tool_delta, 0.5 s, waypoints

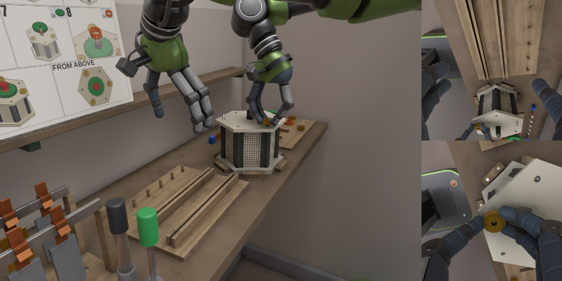R 132 209 670, -2 100 3, -76 -4 65, 16, tips 0 -16 145, 12 17 146, -12 17 146. L -61 149 502, 15 98 15, -72 0 69, 99, tips 0 59 146, 12 -58 147, -12 -57 147. Base. Camera 351, -1 36 93, 100 3 0

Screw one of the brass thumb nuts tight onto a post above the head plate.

R502501500501496641485t500512496i500491497m500489497 L500500500500500500501t500500500i500500500m500500500 B500500500
